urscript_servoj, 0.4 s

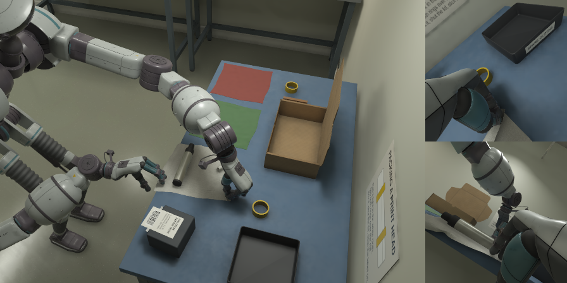R joints 44 41 -46 130 -40 -53 73, 670 -90 857, 78 11 -61, 61 8 79, 76, tips 13 -27 146, 30 69 155, 5 70 155. L joints 109 5 -72 52 58 -77 34, 941 -94 875, -26 4 -97, -95 18 26, 0, tips 19 -51 152, 26 -63 155, 6 -60 154. Torso joints 384. Base. Camera 1096 -807 1939, -20 65 -74, 96 29 0
servoj([0.7644, 0.7231, -0.8003, 2.2727, -0.6959, -0.9308, 1.2665]) # right
rq_move(91) # right
set_thumb([0.013, -0.027, 0.146]) # right
set_index([0.030, 0.069, 0.155]) # right
set_middle([0.005, 0.070, 0.155]) # right
servoj([1.8944, 0.0926, -1.2598, 0.9129, 1.0168, -1.3367, 0.5968]) # left
rq_move(255) # left
set_thumb([0.019, -0.051, 0.152]) # left
set_index([0.026, -0.063, 0.155]) # left
set_middle([0.006, -0.060, 0.154]) # left
set_torso([0.384])
set_base([0.000, 0.000, 0.0000])

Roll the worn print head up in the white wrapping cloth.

servoj([0.7631, 0.7235, -0.8005, 2.2704, -0.6960, -0.9280, 1.2692]) # right
rq_move(95) # right
set_index([0.031, 0.068, 0.155]) # right
set_middle([0.006, 0.069, 0.155]) # right
servoj([1.9322, 0.0882, -1.2692, 0.8867, 1.0250, -1.3625, 0.6547]) # left
set_thumb([0.024, -0.073, 0.144]) # left
set_index([0.028, -0.046, 0.148]) # left
set_middle([0.007, -0.054, 0.151]) # left
